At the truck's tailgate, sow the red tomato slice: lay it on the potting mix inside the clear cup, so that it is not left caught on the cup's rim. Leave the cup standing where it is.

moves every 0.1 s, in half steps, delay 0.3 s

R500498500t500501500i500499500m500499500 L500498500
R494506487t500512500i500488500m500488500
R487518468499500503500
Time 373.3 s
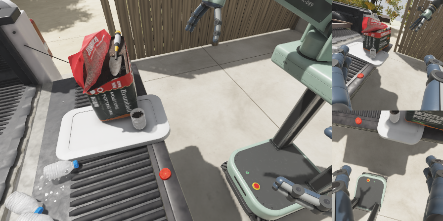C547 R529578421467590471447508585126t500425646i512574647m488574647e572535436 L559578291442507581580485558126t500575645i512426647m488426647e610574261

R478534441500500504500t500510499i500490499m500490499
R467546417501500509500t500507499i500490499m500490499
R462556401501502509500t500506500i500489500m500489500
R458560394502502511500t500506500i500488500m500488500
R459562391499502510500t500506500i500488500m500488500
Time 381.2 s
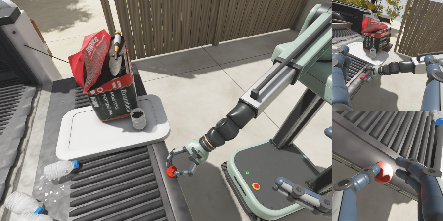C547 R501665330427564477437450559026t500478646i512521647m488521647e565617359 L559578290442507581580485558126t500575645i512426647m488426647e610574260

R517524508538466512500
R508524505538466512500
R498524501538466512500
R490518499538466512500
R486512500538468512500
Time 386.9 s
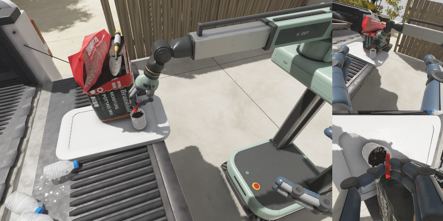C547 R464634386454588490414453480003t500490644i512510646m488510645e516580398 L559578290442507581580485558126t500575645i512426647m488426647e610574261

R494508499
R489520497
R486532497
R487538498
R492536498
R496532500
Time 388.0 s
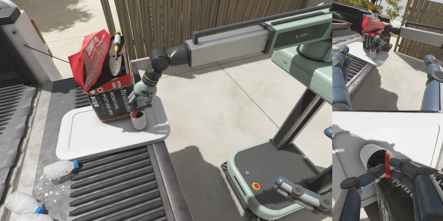C547 R461643385454588490414453480003t500490644i512510646m488510645e514587397 L559578290442507581580485558126t500575645i512426647m488426647e610574260

hold
hold
hold
hold
hold
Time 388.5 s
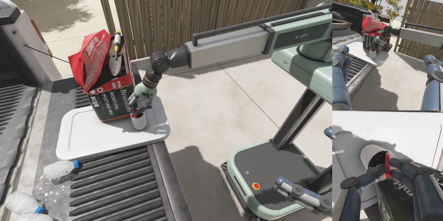C547 R461644385454588490414453481003t500490644i512510646m488510645e514588397 L559578290442507581580485558126t500575645i512426647m488426647e610574260

hold
hold
hold
hold
hold
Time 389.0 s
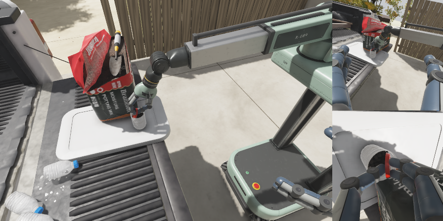C547 R461644385454588490414453481003t500490644i512510646m488510645e514588397 L559578290442507581580485558126t500575645i512426647m488426647e610574260

Ri500494497m500496499
hold
hold
hold
hold
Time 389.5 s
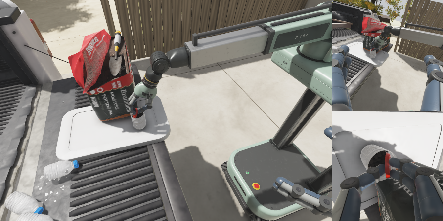C547 R461644385454588490414453481003t500490644i512510646m488510646e514588397 L559578290442507581580485558126t500575645i512426647m488426647e610574260

hold
hold
hold
hold
R501496502t500502500i500497499m500497499
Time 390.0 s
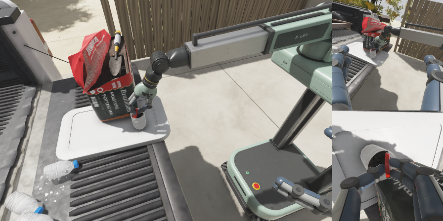C547 R461644385454588490414453481003t500490644i512510646m488510646e514588397 L559578290442507581580485558126t500575645i512426647m488426647e610574260

R501492502t500500499i500499500m500499500
R504486502t500498500i500502500m500502500
R509478504t500496500i500504500m500504500
R525464506t500491501i500510500m500510500
R541448510t500491500
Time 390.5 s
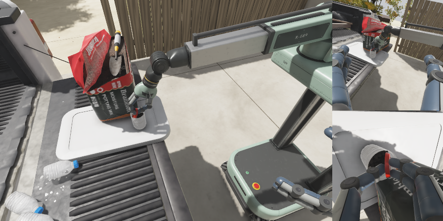C547 R462643385454588490414453480006t500488644i512510646m488511646e514587397 L559578290442507581580485558126t500575645i512426647m488426647e610574260

R563432515t500493500
R582418518t500497500
R590416520
R591420521
R579436517
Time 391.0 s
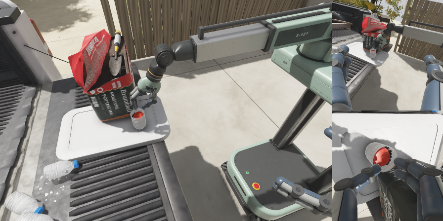C547 R470633387454588490414453481025t500478645i512520646m488521646e523579399 L559578290442507581580485558126t500575645i512426647m488426647e610574260

R561450514
R539470509
R519484505
hold
hold
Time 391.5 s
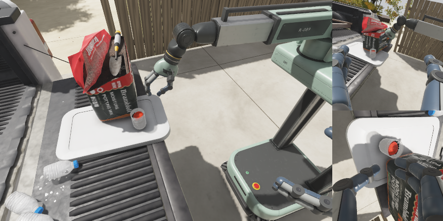C547 R484621391454588490414452481025t500478645i512520646m488521646e538568403 L559578290442507581580485558126t500575645i512426647m488426647e610574260

hold
hold
hold
hold
hold
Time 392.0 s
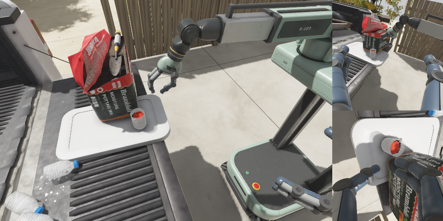C547 R486620391454588490414453481025t500478645i512520646m488521646e538568403 L559578290442507581580485558126t500575645i512426647m488426647e610574261

hold
hold
hold
hold
hold
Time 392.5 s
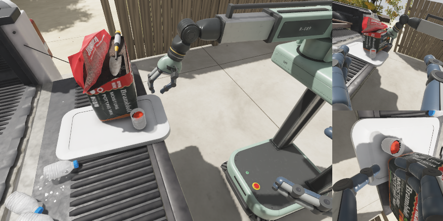C547 R486620391454588490414453481025t500478645i512520646m488521646e538568403 L559578290442507581580485558126t500575645i512426647m488426647e610574261

hold
hold
hold
hold
hold
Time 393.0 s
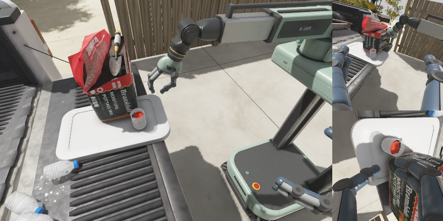C547 R486620391454588490414453481025t500478645i512520646m488521646e538568403 L559578290442507581580485558126t500575645i512426647m488426647e610574261

hold
hold
hold
hold
hold
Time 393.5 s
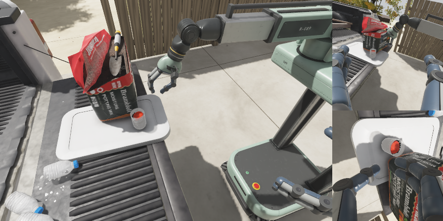C547 R486620391454588490414453481025t500478645i512520646m488521646e538568403 L559578290442507581580485558126t500575645i512426647m488426647e610574261

done
